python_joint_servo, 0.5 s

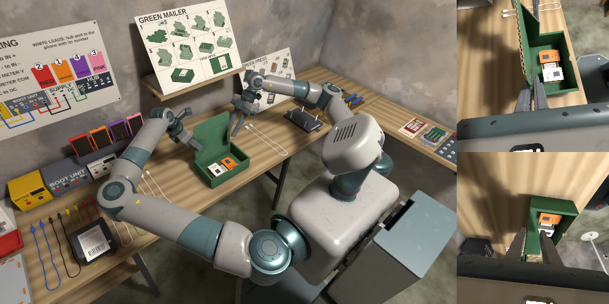R joints 87 40 -76 94 -72 77 -36, 640 -109 149, -2 53 -85, -100 0 3, 34. L joints 92 35 -85 90 112 -72 -37, 652 68 148, -4 -52 -85, -100 1 4, 6. Torso joints 599. Base. Camera -64 485 951, 54 -45 -71, -62 -78 2
right.servo_j([1.513, 0.699, -1.326, 1.644, -1.258, 1.338, -0.628])
right.gripper.move(0.034)
left.servo_j([1.611, 0.613, -1.480, 1.574, 1.955, -1.252, -0.648])
left.gripper.move(0.006)
torso.move(0.599)
base.move(0.000, 0.000, 0.000)

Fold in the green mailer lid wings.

right.servo_j([1.568, 0.668, -1.307, 1.463, -1.218, 1.457, -0.739])
right.gripper.move(0.038)
left.servo_j([1.613, 0.620, -1.483, 1.582, 1.947, -1.242, -0.629])
left.gripper.move(0.000)
